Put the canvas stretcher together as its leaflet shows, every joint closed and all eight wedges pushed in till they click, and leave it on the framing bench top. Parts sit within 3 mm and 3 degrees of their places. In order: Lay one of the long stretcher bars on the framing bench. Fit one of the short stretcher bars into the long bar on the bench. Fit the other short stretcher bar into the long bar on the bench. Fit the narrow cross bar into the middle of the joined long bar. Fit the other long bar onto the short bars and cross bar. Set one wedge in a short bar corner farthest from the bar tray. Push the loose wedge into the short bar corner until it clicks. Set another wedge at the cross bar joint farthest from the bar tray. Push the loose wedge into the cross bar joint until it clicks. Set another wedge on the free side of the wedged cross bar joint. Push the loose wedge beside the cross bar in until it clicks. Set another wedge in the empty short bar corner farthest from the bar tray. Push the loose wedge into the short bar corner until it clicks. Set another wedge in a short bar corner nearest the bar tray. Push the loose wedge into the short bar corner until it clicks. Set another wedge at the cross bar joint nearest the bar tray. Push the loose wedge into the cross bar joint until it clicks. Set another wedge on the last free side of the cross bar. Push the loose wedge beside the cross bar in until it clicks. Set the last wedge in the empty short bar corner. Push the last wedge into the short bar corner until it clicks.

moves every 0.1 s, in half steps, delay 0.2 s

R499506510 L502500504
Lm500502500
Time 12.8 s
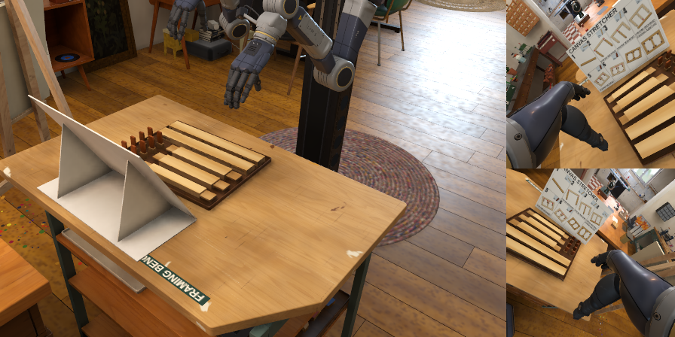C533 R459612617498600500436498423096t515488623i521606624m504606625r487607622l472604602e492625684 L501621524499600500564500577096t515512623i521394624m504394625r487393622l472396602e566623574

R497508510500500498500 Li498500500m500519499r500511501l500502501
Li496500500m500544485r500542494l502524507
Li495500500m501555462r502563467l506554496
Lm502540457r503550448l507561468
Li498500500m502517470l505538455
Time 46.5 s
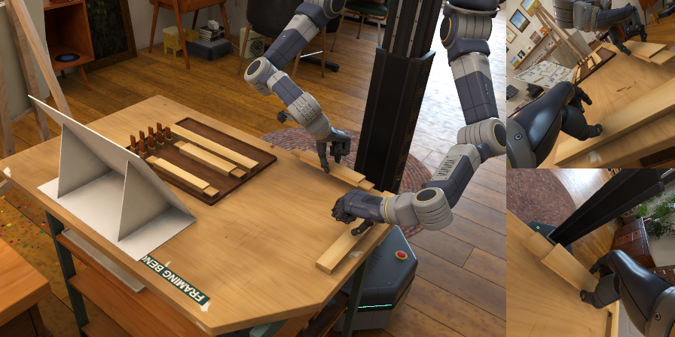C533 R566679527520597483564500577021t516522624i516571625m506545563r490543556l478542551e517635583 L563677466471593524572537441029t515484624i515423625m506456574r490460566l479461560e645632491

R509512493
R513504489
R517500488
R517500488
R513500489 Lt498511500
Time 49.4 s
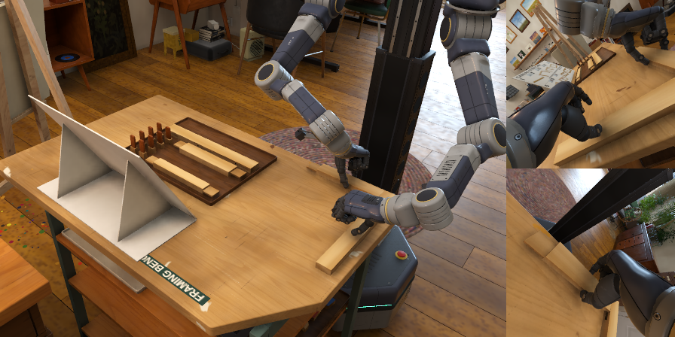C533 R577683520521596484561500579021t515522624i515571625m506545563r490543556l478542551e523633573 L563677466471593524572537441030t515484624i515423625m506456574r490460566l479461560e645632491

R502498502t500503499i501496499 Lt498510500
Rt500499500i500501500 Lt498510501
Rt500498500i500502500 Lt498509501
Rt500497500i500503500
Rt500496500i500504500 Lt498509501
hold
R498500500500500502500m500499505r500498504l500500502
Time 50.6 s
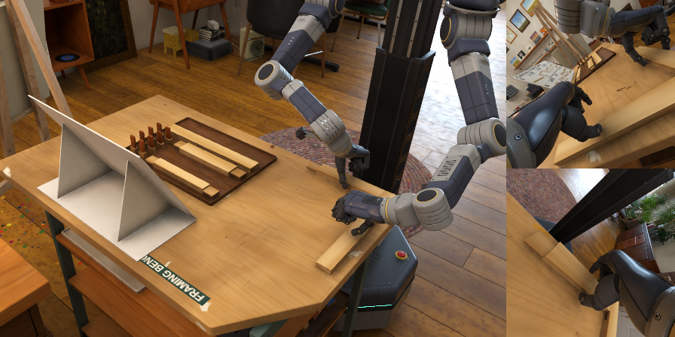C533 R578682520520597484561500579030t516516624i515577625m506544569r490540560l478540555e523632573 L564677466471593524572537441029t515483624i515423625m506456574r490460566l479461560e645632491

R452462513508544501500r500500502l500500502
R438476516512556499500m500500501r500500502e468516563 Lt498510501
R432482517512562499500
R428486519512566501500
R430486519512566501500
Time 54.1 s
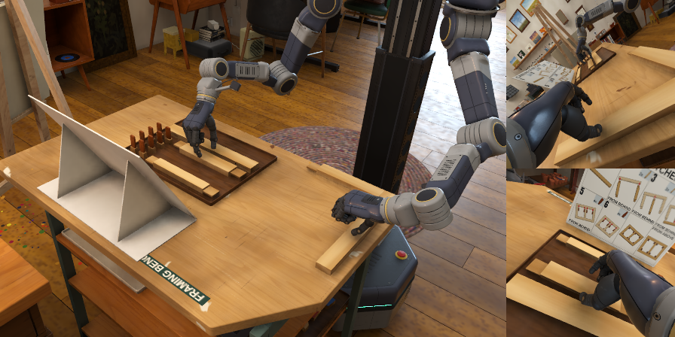C533 R474676544520597484437500423028t515517624i515577625m506544575r490540566l479539560e533652623 L563677466471593524572537441029t515484624i515423625m506456574r490460566l479461560e645632491

R502502500
R500512498
R500524498
R500526496
R498518496
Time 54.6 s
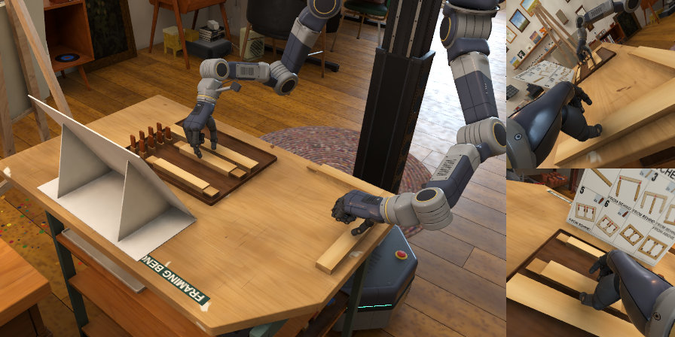C533 R474678544520597483437500422028t515517624i515577625m506544575r490540566l479539560e533653623 L563677466471593524572537441029t515484624i515423625m506456574r490460566l479461560e645632491

R496508496
R496502496
hold
R502502500t500504500i500496500
R504504502t500505500i500495500 Lt498509500
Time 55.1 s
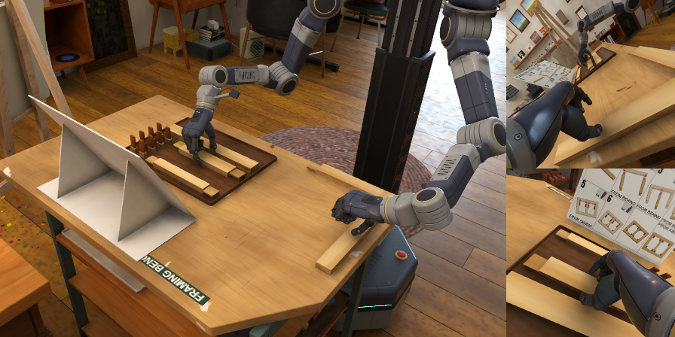C533 R473681543520597484437500422028t515517624i515577625m506544575r490540566l479539560e533653623 L563677466471593524572537441029t515484624i515423625m506456574r490460566l479461560e645632491

R502504502i500495500
R500502500t500498500i500495500
Rt500504499i500496499m500500499
Rt501510498i501491498m500500497r500500497l500500498
Rt501516497i501488497
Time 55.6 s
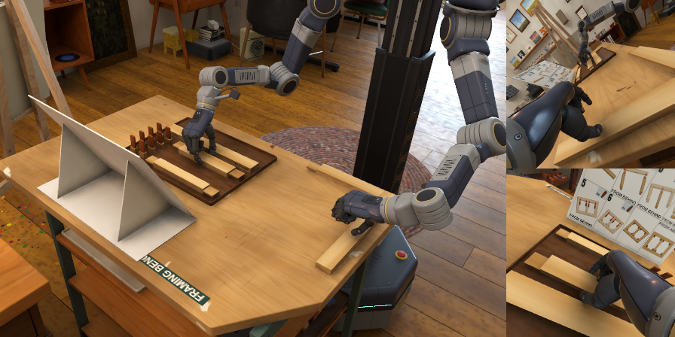C533 R473682543520597483437500423024t515519624i515572626m506544575r490540566l479539560e534653623 L563677466471593524572537441029t515484624i515423625m506456574r490460566l479461560e645632491

Rm500500497r500500497l501500497
Ri501487497m500500497r500500497
Rm500500497l501500498
Rm500500497r500500497l500500498
Rm500500497l500500498
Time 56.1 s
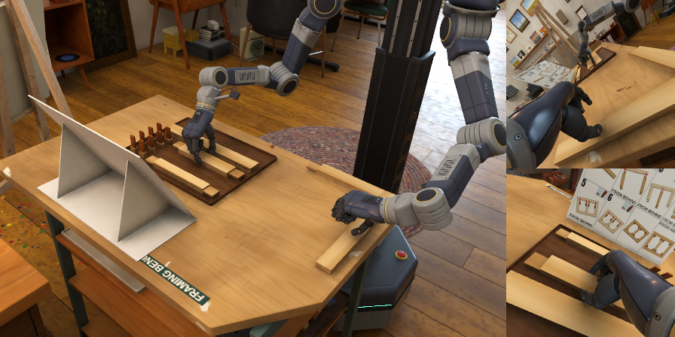C533 R473682543520597483437500422021t515521624i515571625m506544570r490540562l479539556e534653623 L563677466471593524572537441030t515484624i515423625m506456574r490460566l479461560e645632491

Rm500500497r500501497l500500498
R502494500
R502466498m500500497r500501498l500501498
R505440492
R519446468
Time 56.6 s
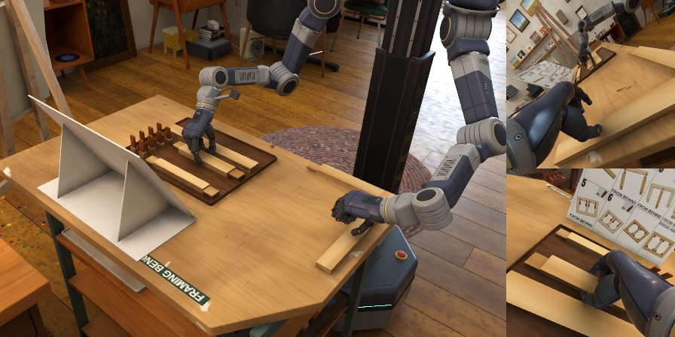C533 R473681543520597484437500423021t515521624i515571625m507544566r490541558l479539553e533652623 L563677466471593524572537441030t515484624i515423625m506456574r490460566l479461560e645632491

R536468437m500501499r500501499l500501499e473490485
R551488413
R558498401
R563504396r499501499l500501499 Lt498508500
R561504395
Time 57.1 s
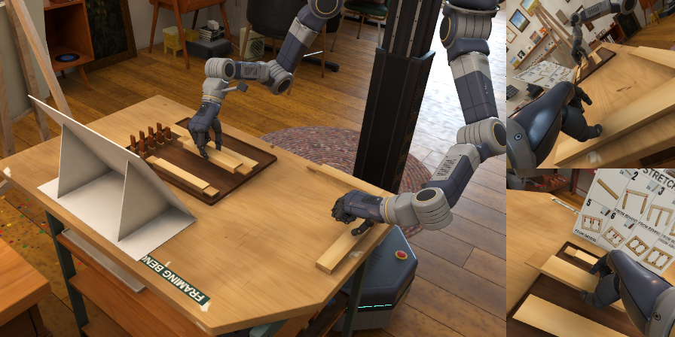C533 R482672528520597484437500422021t515521624i515571625m507545563r490542557l478541552e527650617 L563677466471593524572537441030t515484624i515423625m506456574r490460566l479461560e645632491

R561504395 Lt498508501
R563504396e474478437
R563504396e477472431
R560504397e485470424
R558504397e494468417
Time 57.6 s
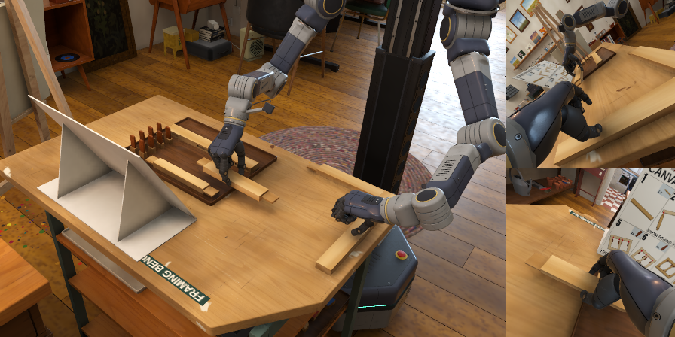C533 R499673499520597484437500422022t515521624i515571625m507545563r490543556l478542551e520645600 L563677466471593524572537441029t515483624i515423625m506456574r490460566l479461560e645632491

R558506397e501464414 Lt498509500
R554510405
R548518420
R533532451
R516542479
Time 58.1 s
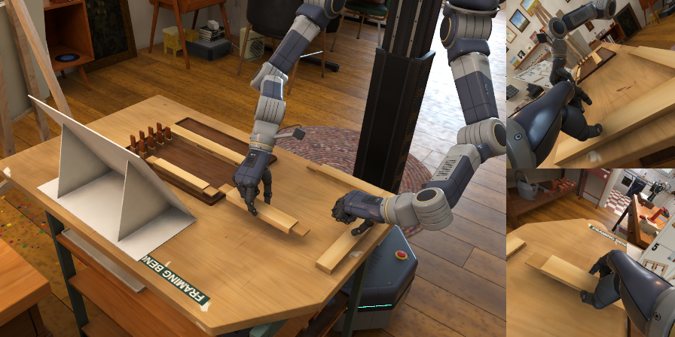C533 R515676472520597484437500422022t515521624i515571625m507545563r490543556l478542551e522636578 L563677466471593524572537441029t515483624i515423625m506456574r490460566l479461560e645632491

R507536495 Lt498510500
R506520497
R509508493
R513502489
R517502488
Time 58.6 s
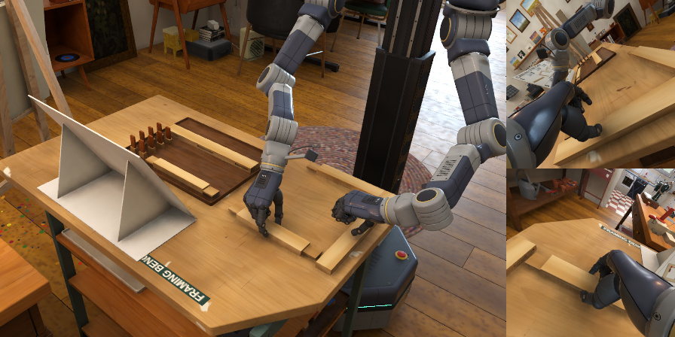C533 R519683467520597484437500423022t515521624i515571625m507545563r490543556l478542551e525635575 L563677466471593524572537441029t515484624i515423625m506456574r490460566l479461560e645632491

R515502487
R511500493
hold
hold
hold
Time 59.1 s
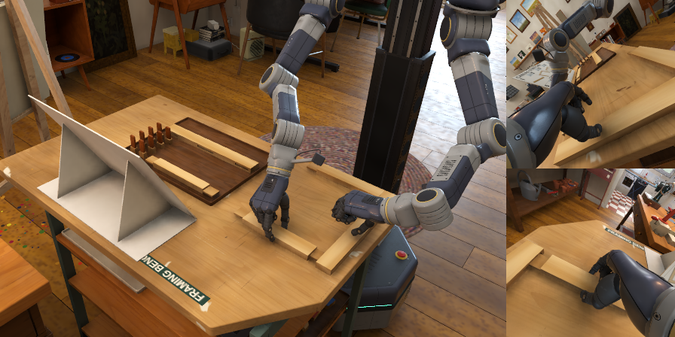C533 R523683464520597484437500423021t515521624i515571625m507545563r490543556l478542551e527634572 L563677466471593524572537441029t515483624i515423625m506456574r490460566l479461560e645632491

Lt498510501
hold
Rt500514497
hold
R500502500
R500500496500508500500
R501500490500514500500
R505500488500514500500
R509500489500510500500
R513500491
